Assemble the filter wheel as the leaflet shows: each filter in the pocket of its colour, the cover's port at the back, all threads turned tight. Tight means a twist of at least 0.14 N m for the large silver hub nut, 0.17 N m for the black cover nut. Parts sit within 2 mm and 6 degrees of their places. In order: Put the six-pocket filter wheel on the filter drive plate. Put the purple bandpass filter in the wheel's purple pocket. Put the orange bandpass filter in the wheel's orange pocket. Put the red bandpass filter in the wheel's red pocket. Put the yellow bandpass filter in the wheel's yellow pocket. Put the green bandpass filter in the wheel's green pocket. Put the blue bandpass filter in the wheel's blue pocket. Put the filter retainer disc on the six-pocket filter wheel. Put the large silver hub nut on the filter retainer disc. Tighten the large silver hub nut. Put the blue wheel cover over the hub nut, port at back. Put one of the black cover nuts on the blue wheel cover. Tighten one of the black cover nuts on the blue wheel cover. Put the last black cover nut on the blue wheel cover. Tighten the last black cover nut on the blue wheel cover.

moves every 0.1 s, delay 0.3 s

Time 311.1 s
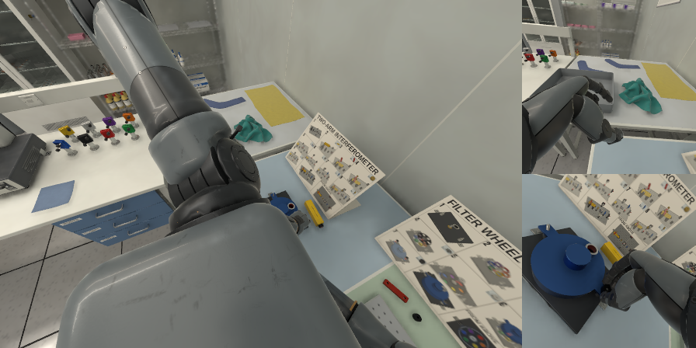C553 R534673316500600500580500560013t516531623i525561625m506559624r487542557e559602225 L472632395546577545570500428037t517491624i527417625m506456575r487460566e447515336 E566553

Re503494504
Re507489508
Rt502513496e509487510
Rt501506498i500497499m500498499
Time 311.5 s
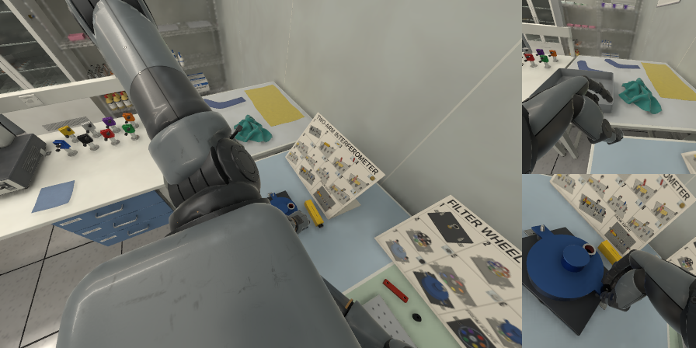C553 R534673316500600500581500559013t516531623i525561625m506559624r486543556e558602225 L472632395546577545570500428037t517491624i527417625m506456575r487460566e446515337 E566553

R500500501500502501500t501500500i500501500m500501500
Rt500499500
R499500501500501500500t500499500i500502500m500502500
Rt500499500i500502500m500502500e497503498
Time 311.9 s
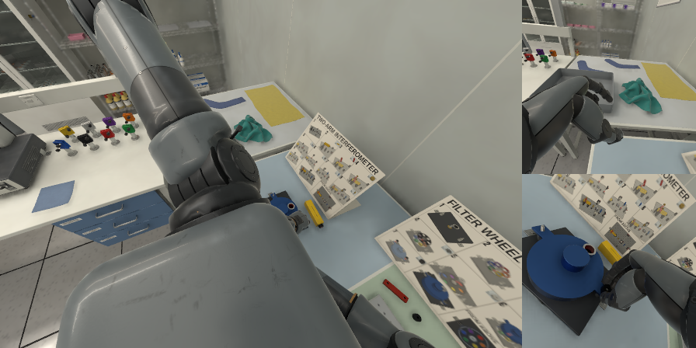C553 R534673316500600500581500559014t516530623i525561624m506559624r486543557e561598228 L472632395546577545570500428037t517491624i527417625m506456575r487460566e446516337 E566553

R500500500500498500500t500497500i500504500m500503500e497505495
R501500500500483500500t500496500m500504500e509506485
R500500499500461500500t500497500m500503500
R500500498501448500500t501500500i500502500m500503500r500499503
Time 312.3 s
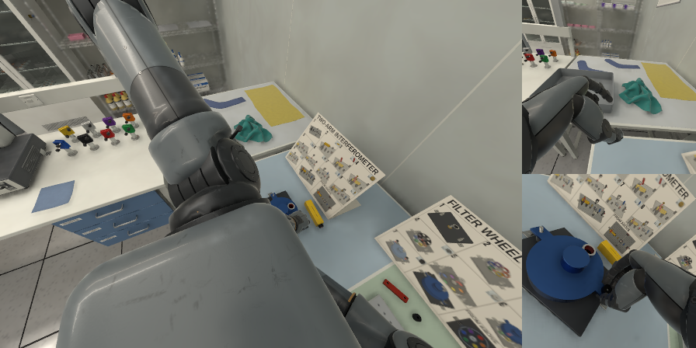C553 R534673316500600500582500558019t516528623i525564625m506562625r486543557e560600227 L472633395546577545570500428037t517491624i527417625m506456575r487460566e446516337 E566553

R501500498501444501500m500502500r500498506e544470492
R501500498500443501500r500497507
R500500498500443501500r500498506e529450518
R499500499501445501500r500499504
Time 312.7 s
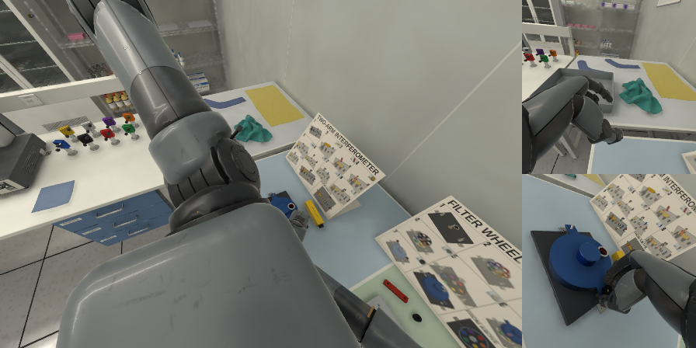C553 R534674316501600500535500594025t516525623i525567625m506566625r487542558e575594222 L472632395546577545570500428037t517491624i527417625m506456575r487460566e446516337 E566553

R500499499501448501500r500500503
R502498499500460501500
R504498500500482501500
hold
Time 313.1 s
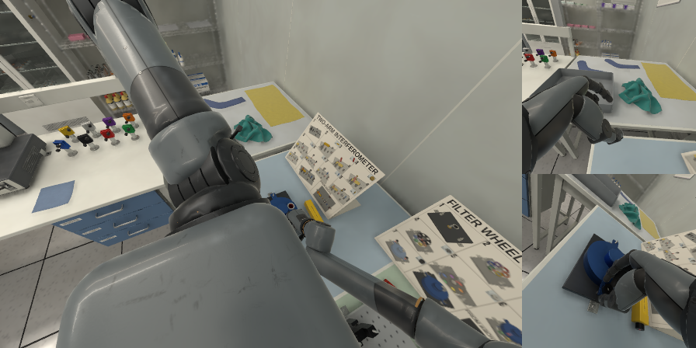C553 R533674315501600500454500589025t517526623i525568625m506567625r487540565e580570235 L472632395546577545570500428037t517491624i527417625m506456575r487460566e446516337 E566553

R502499499
hold
R501500499t500505500i500495500m500495500
R500500499499502500500
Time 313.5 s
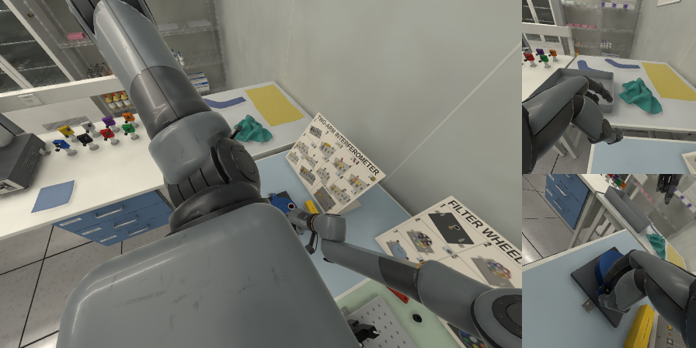C553 R534674315500600500433499574025t517526623i525568625m506567625r487540567e577563240 L472633395546577545570500428037t517491624i527417625m506456575r487460566e447516336 E566553

R500500500499503500500i500495500m500495500
R500500500500503500500t500504500i500496500m500499500
R501500499500504499500t500499500i500499500m500499500
R501500499500504500500t501511497i500495498m500495498r500500499
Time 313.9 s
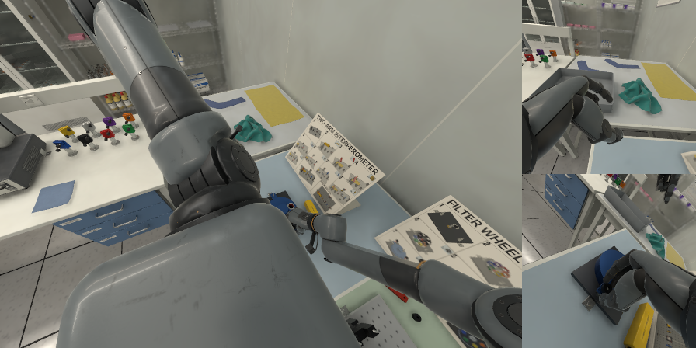C553 R534673314500600500434500575017t517530623i525564625m506563625r487540567e577563240 L472633395546577545570500428037t517491624i527417625m506456575r487460566e446516336 E566553

R501500499500503500500t502520493i499490496m500489495r500500497
R501500500500503500500t502517494m500490496
R499500500500513500500t502517494i499489497m500490496r500500497
R498500501500531500500i499490497r500500497
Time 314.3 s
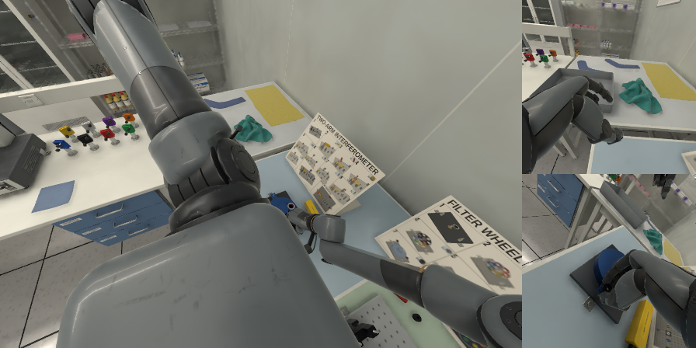C553 R535674315500600500438500579014t517532623i525563625m506563625r487540566e579565238 L472632395546577545570500428037t517491624i527417625m506456575r487460566e446516337 E566553

R499499500500545500500t502520493m500491496r500500497e501569450
R501499500500550500500t503521492r500500497
R501500502500551499500t502519494r500500497
R501500502500552499500t502517494e465537493
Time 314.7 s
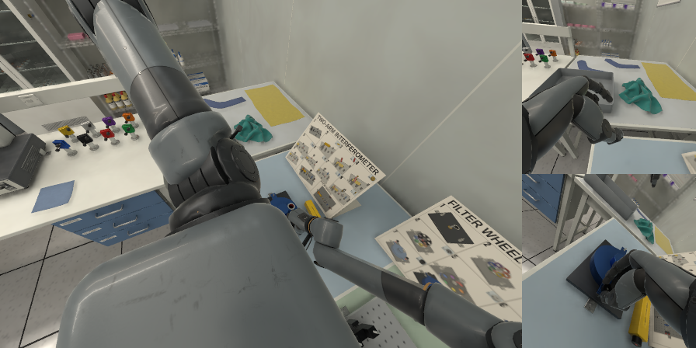C553 R534674315500600499466501594012t517532623i525561624m506561624r487540562e582583224 L472633395546577545570500428037t517491624i527417625m506456575r487460566e446516336 E566553

R501500502500551499500m500492496r500501498e463524507
R502500502500551499500t501516494i499491497r500501498
R502499502499541499500t501515495i499492498m500493497
R502499501499521499500i499493498r500501499
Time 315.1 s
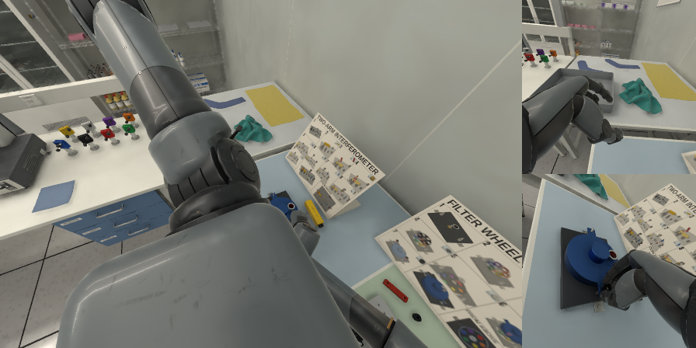C553 R534674315499600500542500591012t517533623i525562624m506561624r487540559e568601219 L472632395546577545570500428037t517491624i527417625m506456575r487460566e447516337 E566553

Rt501517494
Rr500502499
hold
R502500500500500500500t501509498i500496499m500497499r500501500e504496503
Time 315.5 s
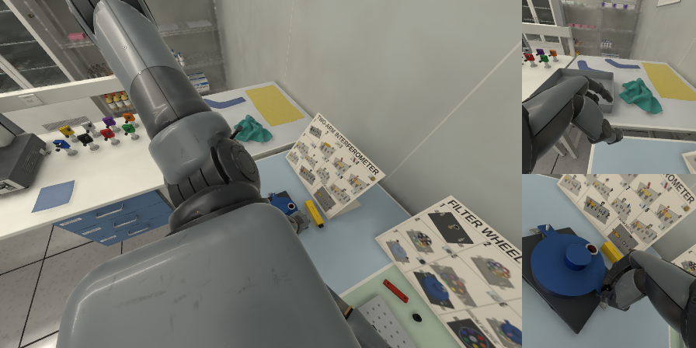C553 R535674315500600500579501562012t517532623i525561624m506560624r487542557e557605222 L472633395546577545570500428037t517491624i527417625m506456575r487460566e447516336 E566553

R501500500500501500500t500501500i500499500m500499500r500499501e504495505
R502499500500502500500t500499500i500501500m500501500e503496504
Rt500499500i500502500m500502500
R501500500500499500500t500499500i500502500m500503500
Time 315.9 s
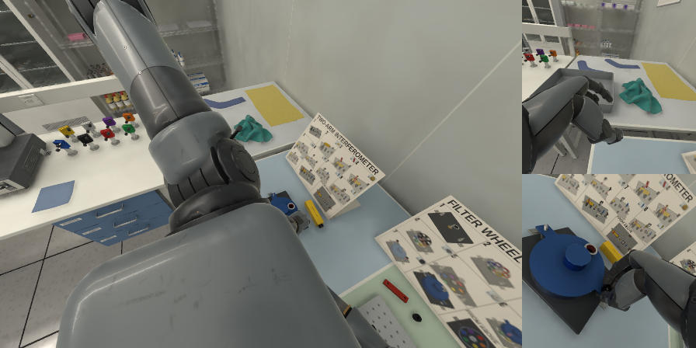C553 R534674316500600500579500561013t517531623i525561624m506561624r486543556e558604223 L472632395546577545570500428037t517491624i527417625m506456575r487460566e447516337 E566553

R500500500500497500500t500499500i500503500m500503500
R499500500500487500500t500498499i500503500m500503500
R499501499500468500500e522499483
R500501499501454500500i500502500m500502500r500499501
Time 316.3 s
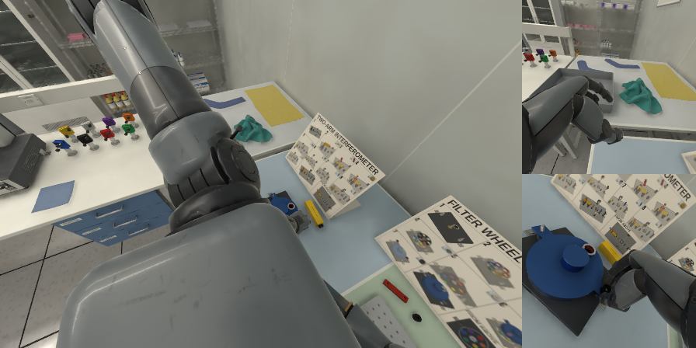C553 R535673316500600500580500560019t517528624i525563625m506563624r487542557e558604223 L472632395546577545570500428037t517491624i527417625m506456575r487460566e446516337 E566553

R501499498501449501500i500502500m500502500r500499505
R500499498501448501500t500500501r500498506
R500499499501448501500r500499506
R499500499500450501500m500501500r500500505e528448525
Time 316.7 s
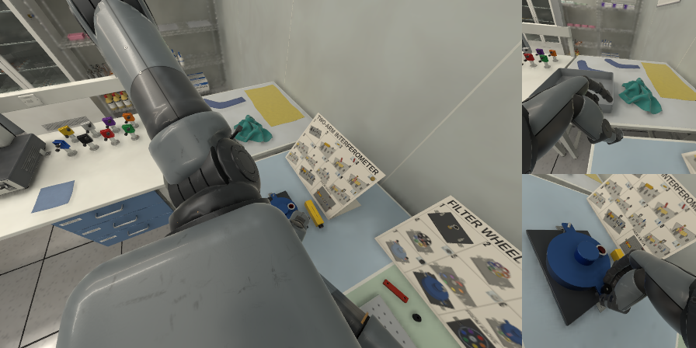C553 R534674315501600500540500592023t517526623i525566625m506566624r487541558e571599217 L472633395546577545570500428037t517491624i527417625m506456575r487460566e447516337 E566553

R499499499500454501500
R500499500500461502500
R501499500500477501500r500500501
R502498500
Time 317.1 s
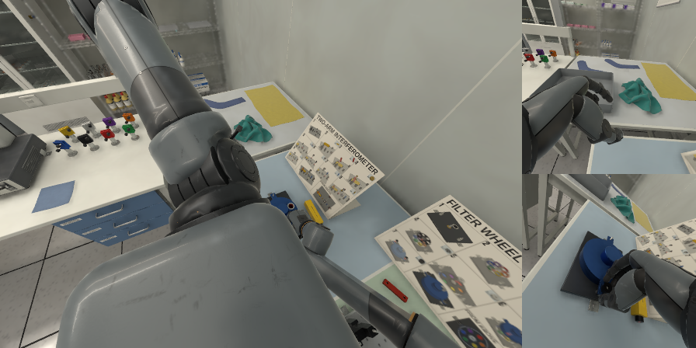C553 R534674315501600500466501594024t517526624i525567625m506567624r487540565e582579227 L472633395546577545570500428037t517491624i527417625m506456575r487460566e446516337 E566553

hold
R501499499
hold
Rt500503500i500497500m500498500
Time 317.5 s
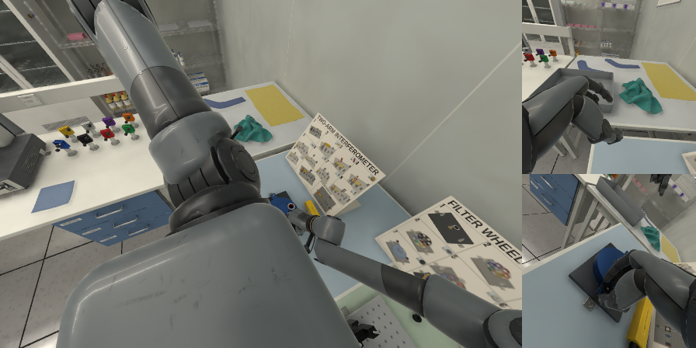C553 R535674314501600500441500581025t517526624i525567625m506567624r487540567e581568235 L472633395546577545570500428037t517491624i527417625m506456575r487460566e447516336 E566553

R499501501500501500500t500505500i500495500m500496500
R499501501500503500500t500505500
R500500500500503500500t500505500i500495500m500496500e504511491
R500499499500503500500t500501500i500499500m500501500
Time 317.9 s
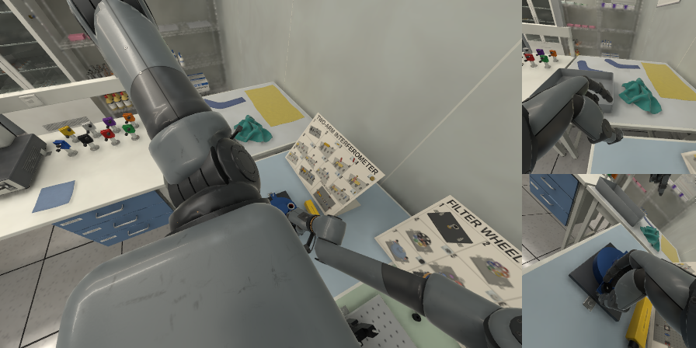C553 R535674315500600500441500581022t517528624i525566625m506567624r487540567e580568235 L472633395546577545570500428037t517491624i527417625m506456575r487460566e446516337 E566553

R500500499500504500500t501511496i500495498m500496498r500500499
R500500500500504500500t502519493i499490496m500492496r500500497
R500500500500503500500t502516495i499491497m500493498
R499499500500505500500t502515495i499491497m500494498r500500497
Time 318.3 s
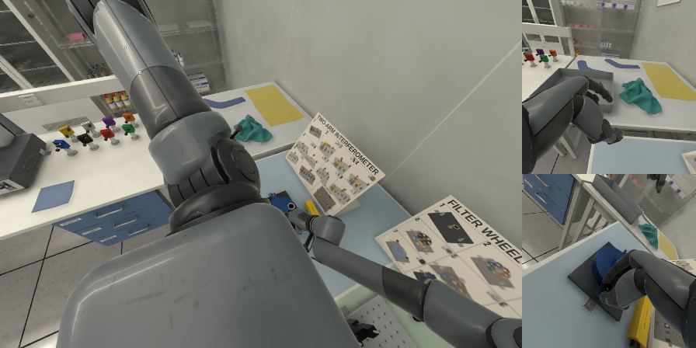C553 R535673315500600500445500583016t517531624i525563625m506563624r487540567e582571233 L472632395546577545570500428037t517491624i527417625m506456575r487460566e446515336 E566553

R498499501500519500500t502516495i499491497r500500497
R499500501500533500500r500500497
R500499501500540500500t503519494m500494498r500500497
R500499502500541500500t503520493i499490497m500493497r500500497e471544477
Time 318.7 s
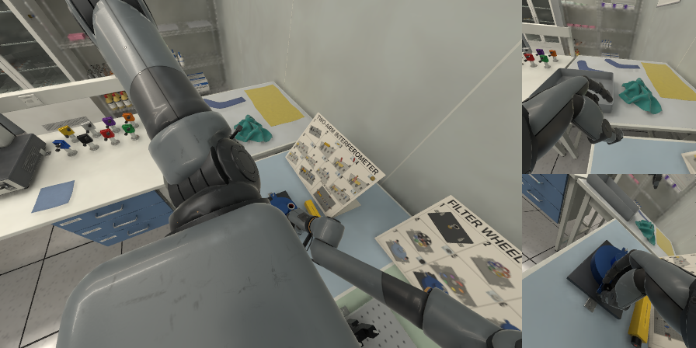C553 R534674315500600499453501588013t516532623i525562624m506561623r487540563e582581225 L472632395546577545570500428037t517491624i527417625m506456575r487460566e446515336 E566553

R500500502500542499500t503521492i499489497m500492497
R501500502500539499500t503520492r500501498e468526496
R501499502500524499500t503520493m500493497r500501498
R501499502501509499500t503518493i499490496m500494497
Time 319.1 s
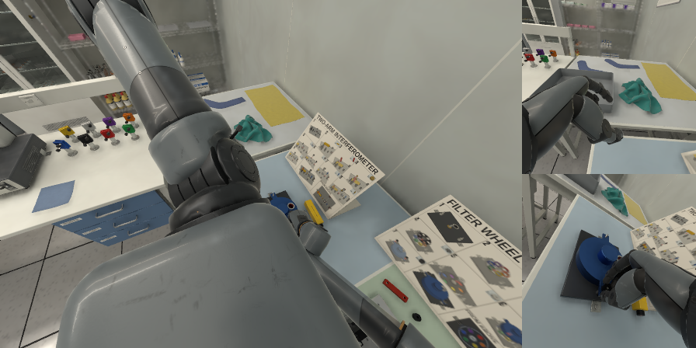C552 R534674315499600499510501599012t517533623i525562624m506561624r487540559e571602215 L472632395546577545570500428037t517491624i527417625m506456575r487460566e446516337 E566553

Rt503518494i499491497r500501499
Rt502517494i499493497m500496498
Rt502513496i500495498m500497499
R501499501500501500500t500504499i500498500m500499500
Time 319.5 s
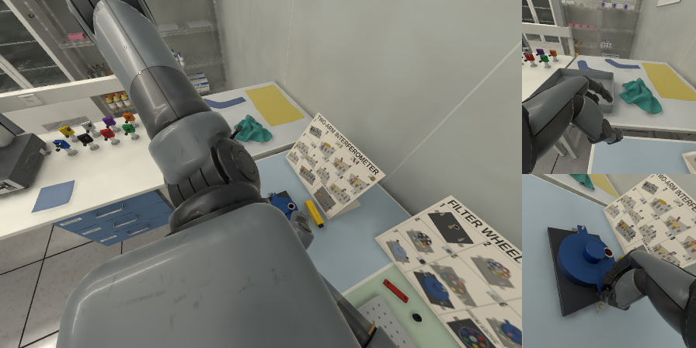C553 R534674315500600500539500592012t517532623i525561624m506561623r487541557e566605214 L472632395546577545570500428037t517491624i527417625m506456575r487460566e447516337 E566553

R501499501500502500500t500499500i500500501m500501500r500499500
Rt500499500i500501500m500501500
Rt500499500i500502500m500502500
R500500500500499500500t500499500m500503500
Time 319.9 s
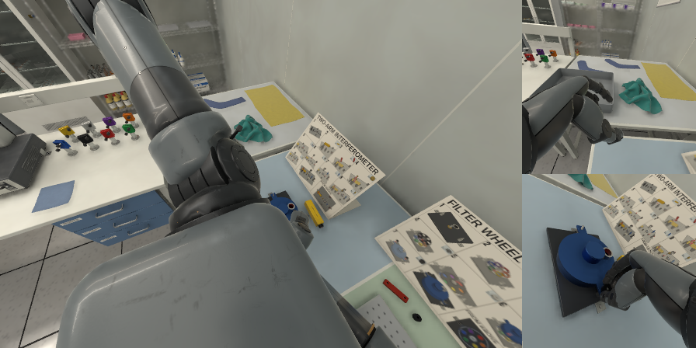C553 R534674315500600500541500591014t517531623i525562625m506561624r487542557e565605214 L472632395546577545570500428037t517491624i527417625m506456575r487460566e446516337 E566553

R500500500500493500500t500498500i500503500m500503500
R500501499500473500500
R500501499500454500500e539467506
R500500499500448501500t500499500i500501500m500501501r500499504
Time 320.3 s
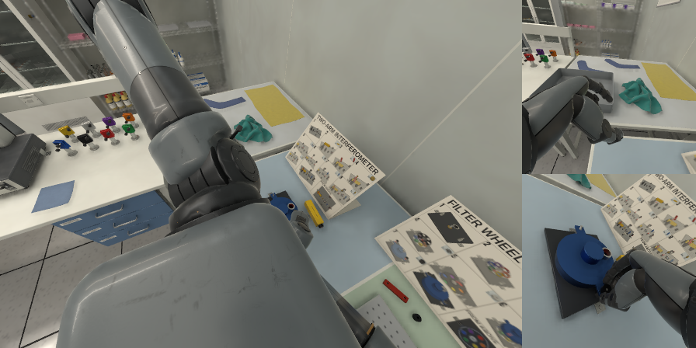C553 R534674316500600500539500592019t517528624i525564625m506564624r487541557e566605214 L472632395546577545570500428037t517491624i527417625m506456575r487460566e446516337 E566553

R500499498500448501500i500501500m500501501r500499505e532438535
R501499499500458501500t500499500i500501500m500502501r500499506
R501499500500470501500i500501500m500501500r500500505
R499499499500476501500m500501500r500500504
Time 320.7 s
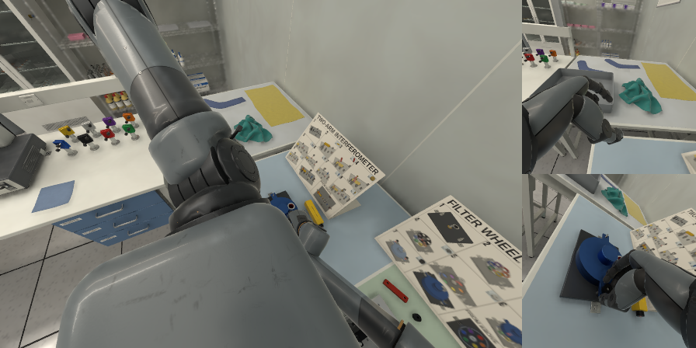C553 R533674315501600500475501597022t517527624i525566625m506566624r487540559e581586222 L472632395546577545570500428037t517491624i527417625m506456575r487460566e446516337 E566553

R501499499500485501500r500500503
R503499500500495500500
hold
hold
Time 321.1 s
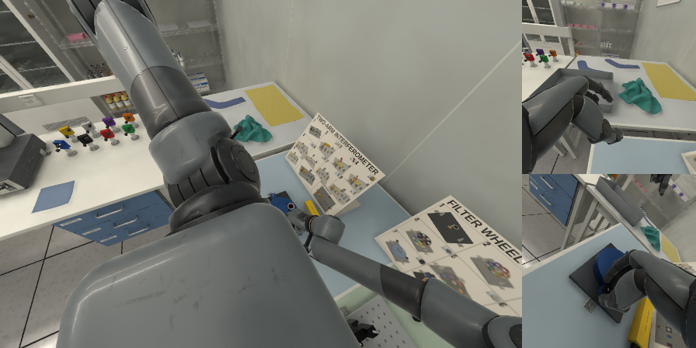C553 R534674315500600500436500576024t517526624i525567625m506567624r487540565e577564240 L472633395546577545570500428037t517491624i527417625m506456575r487460566e446516336 E566553

hold
hold
R498500500500501500500t500504500i500496500m500496500e505508493
R498500500500503500500t500505500i500495500m500495500e509515487
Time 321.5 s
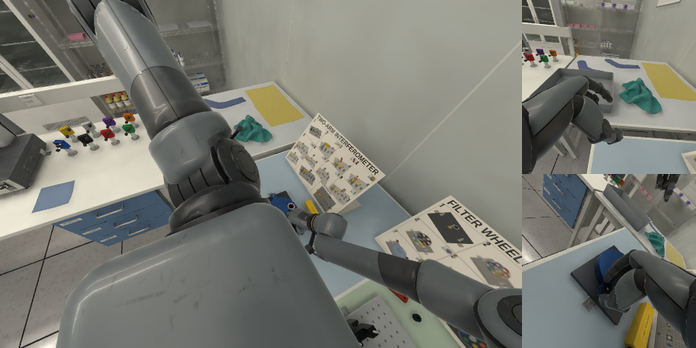C553 R534674315500600500434500575024t517526624i525567625m506567624r487540566e577563241 L472633395546577545570500428037t517491624i527417625m506456575r487460566e446516337 E566553

R500499499500503500500t500505500m500495500e509517486
R501499499500503500500t500505500i500496500m500496500e507516487
R501500499500504500500t501510497i500496499m500495498r500500499e505515488
R500500500500504500500t502519493i499491497m500490495r500500497e504513490
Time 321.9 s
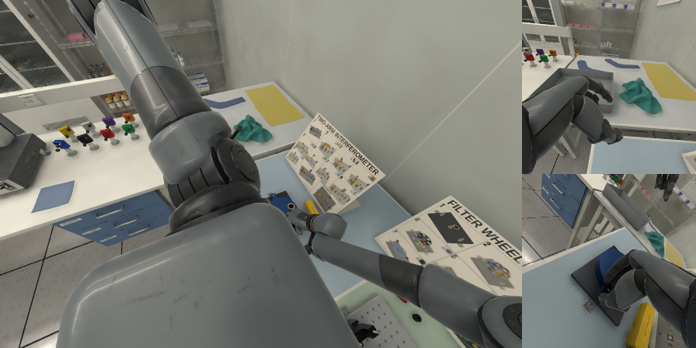C553 R534674314500600500436500577017t517529624i525563625m506563625r487540566e580567236 L472633395546577545570500428037t517491624i527417625m506456575r487460566e447516336 E566553

R500500500500503500500t503522491i499490496m500488494e503511491
R499500500500505500500t501514495i500495498m500491496r500500497
R499499501500516500500t501511497i500497499m500493497r500500497
R499499501500528500500t501512496i500497499
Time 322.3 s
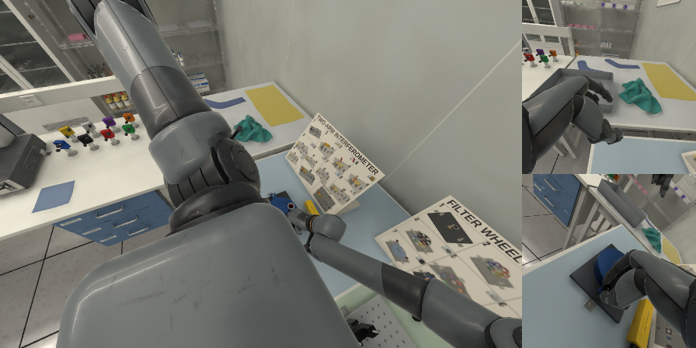C553 R534674315500600500440500580012t517533623i525560624m506563624r487540564e582573232 L472632395546577545570500428037t517491624i527417625m506456575r487460566e446515336 E566553

R500499501500536500500t502516494i500495498m500491496r500500497
R500500501500544500500t503518494i500494498m500490496r500500497e469554468
R501500502500549499500t503518494m500489495
R501499502500551499500t504519493i499493497r500501498e456534493
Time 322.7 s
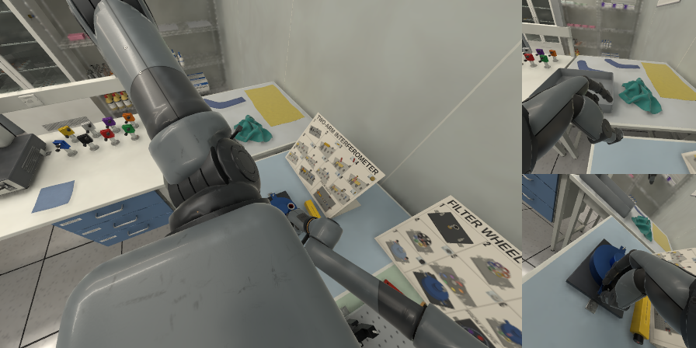C553 R533674315500600499467501594013t516532623i525560624m506563624r487540561e578593217 L472633395546577545570500428037t517491624i527417625m506456575r487460566e446516337 E566553

R501499502500542499500e465519503
R501499501500522499500t504513496i500496499m500492497r500501499
Rt505514496r500501499
Rt506516495i500495499m500491496r500501499
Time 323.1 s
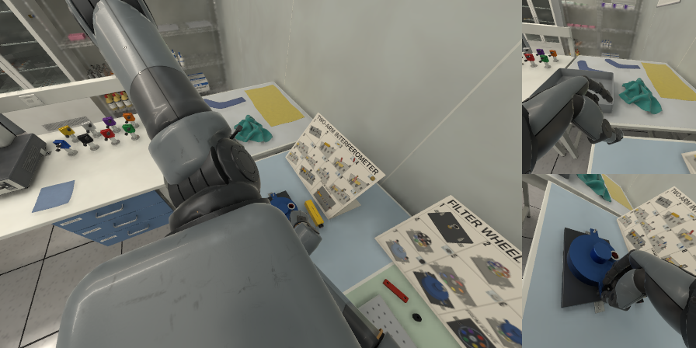C553 R534674315499600500536501593012t515533623i525560623m506563624r487541558e562608213 L472633395546577545570500428037t517491624i527417625m506456575r487460566e447516337 E566553

Rt507519494i500494498m500490496r500501499
R502500500500505499500t507525490i499490496m500487494
R502500500500515499500t507527489i499489496r500501500e489502505
R502499500500517500500m500487494e490500508
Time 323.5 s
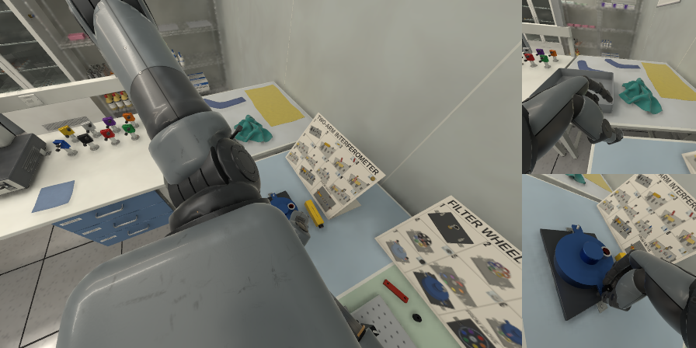C553 R533674315499600500547500588012t514532623i525560624m506562624r487542557e560609213 L472633395546577545570500428037t517491624i527417625m506456575r487460566e446516337 E566553

R502499500500510500500t508527489
hold
hold
hold
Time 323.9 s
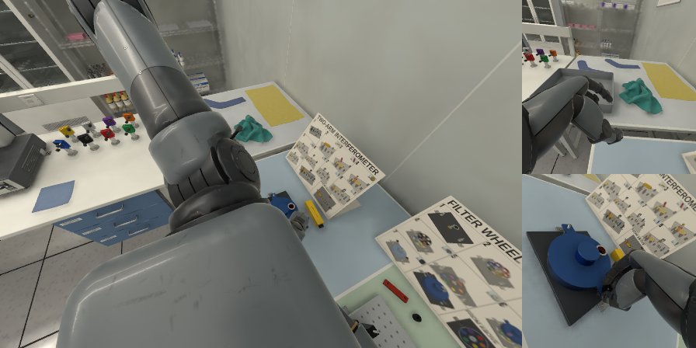C553 R534674315500600500562500579011t514533623i525559623m506562624r486543557e557609215 L472633395546577545570500428037t517491624i527417625m506456575r487460566e447516336 E566553

Re504497503
Re509493506
Rt510528488e512490508
R502499500499503500500e509491509
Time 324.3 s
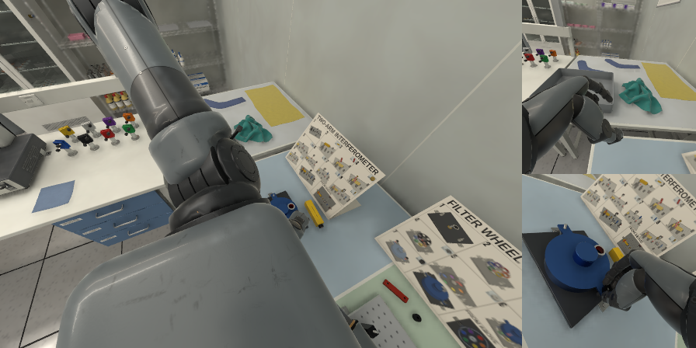C553 R534674315500600500563500578011t514533623i525559624m506562624r486543557e557609215 L472633395546577545570500428037t517491624i527417625m506456575r487460566e447516337 E566553

R503499499499512500500e496497509
R503499499500518500500
R503499499500513500500
hold
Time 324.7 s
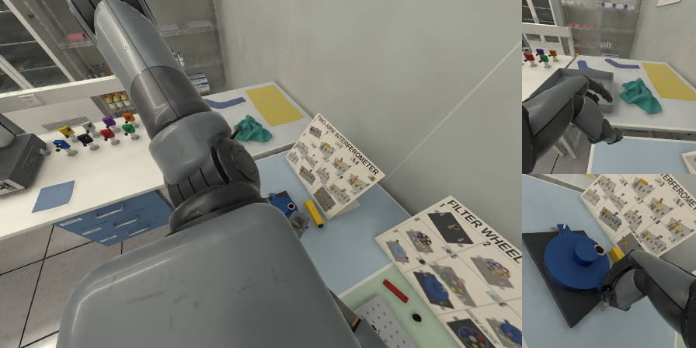C553 R534674316500600500566500576011t515533623i525559624m506561624r486543557e559606219 L472633395546577545570500428037t517491624i527417625m506456575r487460566e446516336 E566553

R503499499499502499500
hold
hold
R503500498500502500500t504519493i499493497m500490495e503498502
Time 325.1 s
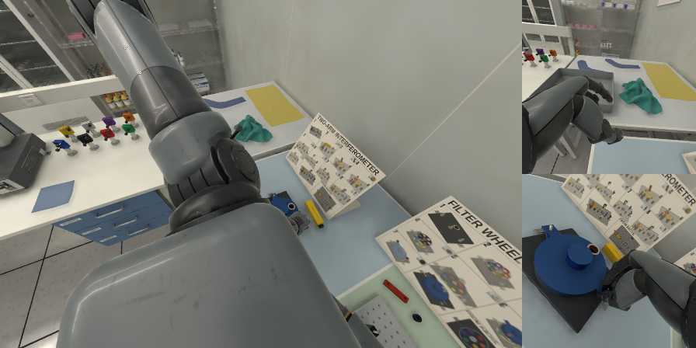C553 R534674315500600500576500565012t515533623i525560624m506562624r486543557e556607220 L472633395546577545570500428037t517491624i527417625m506456575r487460566e447516336 E566553

R503500498500503500500t496502500i500499500m500497499e504496503
Rt495495501i500502500m500501500
Rt494495501i500503500
R502501498499499500500t494496500i500503500m500502500
